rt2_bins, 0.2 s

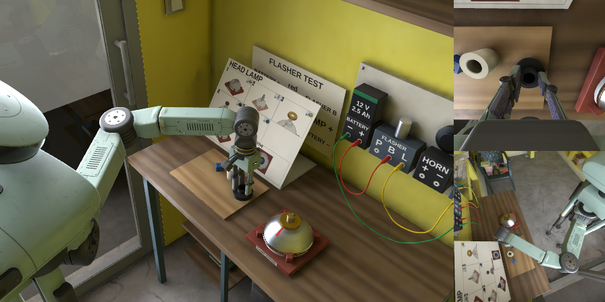R 738 -161 45, 0 0 -100, -26 -97 0, 32. Base. Camera -96 -630 965, 65 42 -63, 55 -84 1

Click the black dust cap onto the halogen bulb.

0 128 128 134 128 128 128 255 128 128 128
